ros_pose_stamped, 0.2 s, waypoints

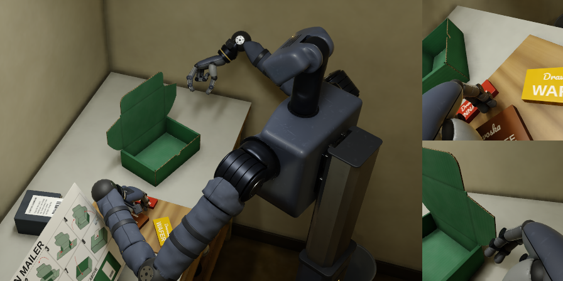R 576 -220 175, -26 59 -77, 91 41 0, 42, tips 15 18 124, 24 75 126, 6 76 126, -10 41 66, -21 40 59. L 421 266 35, 0 0 -100, -13 99 0, 76, tips 15 -1 125, 24 -92 126, 6 -93 126, -10 -40 66, -22 -39 59. Base. Camera -499 1075 1486, 45 -58 -68, -76 -64 4
right_pose: {position: {x: 0.5755, y: -0.2199, z: 0.1748}, orientation: {x: -0.512, y: -0.788, z: -0.187, w: 0.286}}
right_gripper: {position: 0.0422}
right_thumb: {thumb_x: 0.0151, thumb_y: 0.0183, thumb_z: 0.1244}
right_index: {index_x: 0.0240, index_y: 0.0754, index_z: 0.1258}
right_middle: {middle_x: 0.0063, middle_y: 0.0756, middle_z: 0.1255}
right_ring: {ring_x: -0.0101, ring_y: 0.0406, ring_z: 0.0658}
right_little: {little_x: -0.0211, little_y: 0.0395, little_z: 0.0594}
left_pose: {position: {x: 0.4213, y: 0.2662, z: 0.0347}, orientation: {x: -0.068, y: 0.998, z: 0.001, w: 0.001}}
left_gripper: {position: 0.0761}
left_thumb: {thumb_x: 0.0148, thumb_y: -0.0013, thumb_z: 0.1247}
left_index: {index_x: 0.0240, index_y: -0.0921, index_z: 0.1257}
left_middle: {middle_x: 0.0063, middle_y: -0.0928, middle_z: 0.1256}
left_ring: {ring_x: -0.0096, ring_y: -0.0404, ring_z: 0.0662}
left_little: {little_x: -0.0216, little_y: -0.0388, little_z: 0.0593}
base: {forward: 0.0000, left: 0.0000, turn_left: 0.000}

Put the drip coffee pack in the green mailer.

right_pose: {position: {x: 0.5755, y: -0.2199, z: 0.1747}, orientation: {x: -0.509, y: -0.790, z: -0.185, w: 0.288}}
right_gripper: {position: 0.0424}
right_thumb: {thumb_x: 0.0152, thumb_y: 0.0181, thumb_z: 0.1244}
right_index: {index_x: 0.0240, index_y: 0.0755, index_z: 0.1258}
right_middle: {middle_x: 0.0062, middle_y: 0.0757, middle_z: 0.1255}
right_ring: {ring_x: -0.0102, ring_y: 0.0408, ring_z: 0.0641}
right_little: {little_x: -0.0208, little_y: 0.0396, little_z: 0.0594}
left_pose: {position: {x: 0.4215, y: 0.2662, z: 0.0245}, orientation: {x: -0.063, y: 0.998, z: 0.001, w: 0.002}}
left_gripper: {position: 0.0724}
left_thumb: {thumb_x: 0.0146, thumb_y: -0.0020, thumb_z: 0.1246}
left_index: {index_x: 0.0230, index_y: -0.0921, index_z: 0.1257}
left_middle: {middle_x: 0.0063, middle_y: -0.0918, middle_z: 0.1256}
left_ring: {ring_x: -0.0105, ring_y: -0.0398, ring_z: 0.0659}
left_little: {little_x: -0.0206, little_y: -0.0388, little_z: 0.0593}
